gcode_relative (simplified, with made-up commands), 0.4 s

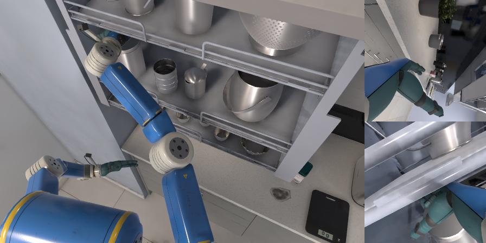R 732 238 752, 65 68 -34, 73 -68 5, 60, tips 8 -11 122, 22 64 127, 4 63 127. L 493 244 148, -2 -86 51, -62 41 66, 96, tips 15 13 123, 22 -106 124, 4 -107 125. Base. Camera 72 -205 1264, 54 19 -82, 27 -96 -4

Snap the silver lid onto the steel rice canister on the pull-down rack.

T1 G91 G1 X0.0 Y0.0 Z0.0 A0.0 B0.0 C0.0 S50.8
T1 M100 (index) -0.5 -5.5 -1.0
T1 M100 (middle) 0.3 -5.0 -0.6
